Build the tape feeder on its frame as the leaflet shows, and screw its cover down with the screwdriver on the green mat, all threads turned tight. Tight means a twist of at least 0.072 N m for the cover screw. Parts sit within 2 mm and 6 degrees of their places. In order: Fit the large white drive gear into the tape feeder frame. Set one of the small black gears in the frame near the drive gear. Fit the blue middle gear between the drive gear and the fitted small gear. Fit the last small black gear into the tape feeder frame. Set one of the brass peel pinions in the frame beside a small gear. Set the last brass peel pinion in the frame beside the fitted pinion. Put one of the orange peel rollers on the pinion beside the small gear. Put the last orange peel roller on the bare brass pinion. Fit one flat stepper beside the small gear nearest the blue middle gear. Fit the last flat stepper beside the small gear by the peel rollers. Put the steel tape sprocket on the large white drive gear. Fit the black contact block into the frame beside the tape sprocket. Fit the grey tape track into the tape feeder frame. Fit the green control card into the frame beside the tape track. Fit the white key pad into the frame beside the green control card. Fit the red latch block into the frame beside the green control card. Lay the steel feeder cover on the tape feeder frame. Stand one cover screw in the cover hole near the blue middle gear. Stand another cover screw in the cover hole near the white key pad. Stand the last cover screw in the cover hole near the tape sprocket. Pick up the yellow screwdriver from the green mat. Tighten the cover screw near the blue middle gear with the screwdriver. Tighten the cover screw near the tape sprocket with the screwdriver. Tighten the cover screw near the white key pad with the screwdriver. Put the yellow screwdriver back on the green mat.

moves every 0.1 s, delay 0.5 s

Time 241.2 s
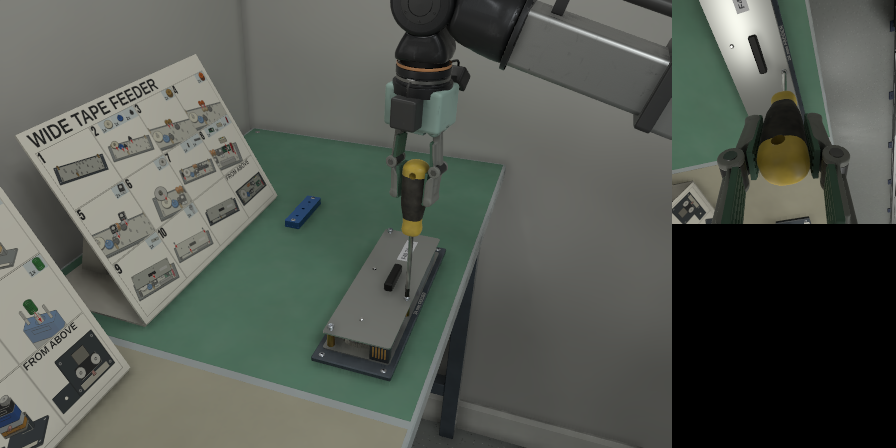C530 R526589425499600499577500437032e549539417

hold
hold
R500500501
R501496500500496500500
R501495501500478500500
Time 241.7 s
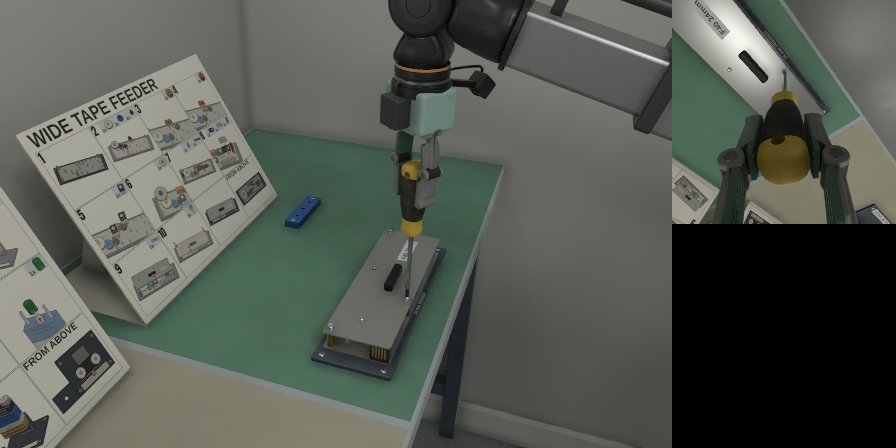C530 R526589425500600500553500415032e548539416

R501495500500456500500
R500498500500439500500
R498500500500432499500
R500500500500430500500
R500500500500429500500
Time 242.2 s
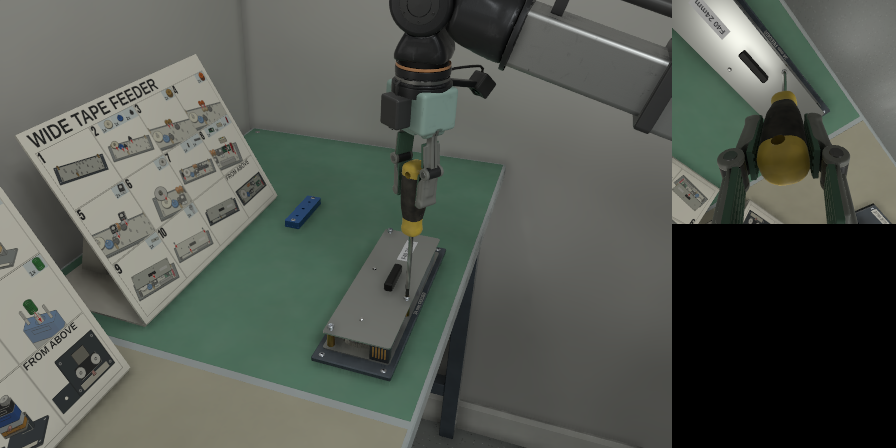C530 R526589425500600500555500417032e549539416

R501500500500428500500
R500499500500428500500
R500500500500428500500
R500500500500429500500
R500500500500429500500
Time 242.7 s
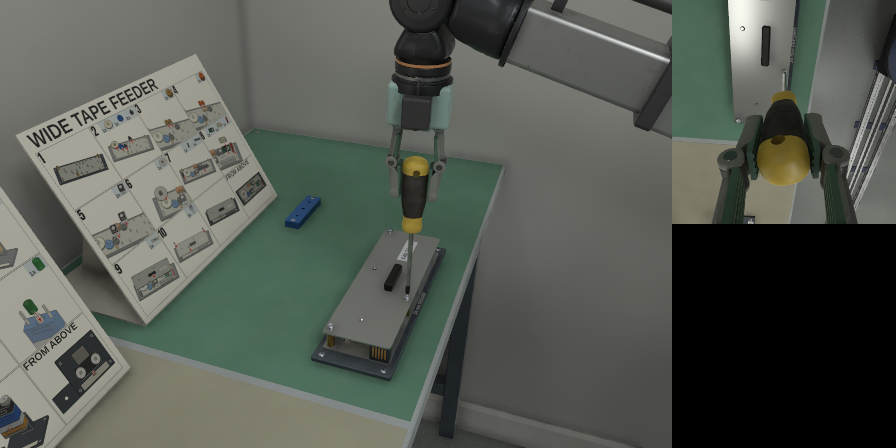C530 R526588425500600500600500496032e549538416

R500500500500429500500
R500499500500428500500
R500500501500428500500
R500500501500428500500
R500500499501428500500
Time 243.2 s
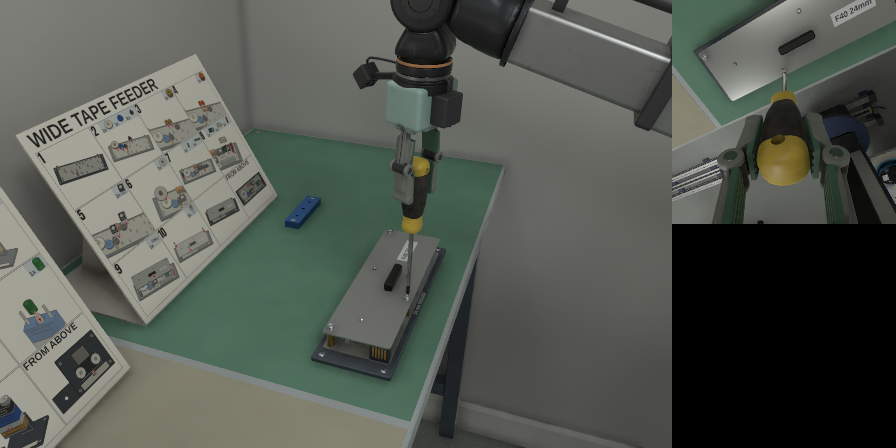C530 R526588425500600500564500577032e549538416

R500500498501429500500
R500499500500429500500
R500500500500429500500
R500500501500428500500
R500500500500428500500
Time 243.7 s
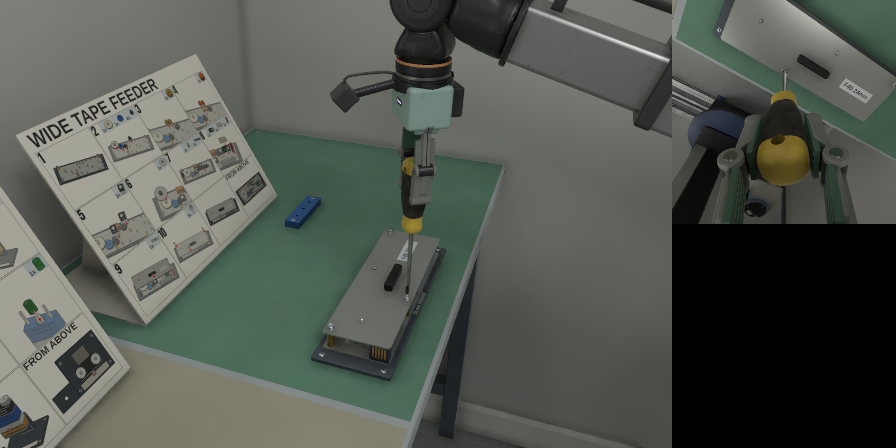C530 R526588425500600500459500591032e549538416

R500500500500428500500
R500500500500428500500
R500500500500432500500
R500499500500451500500
R500499500500473500500
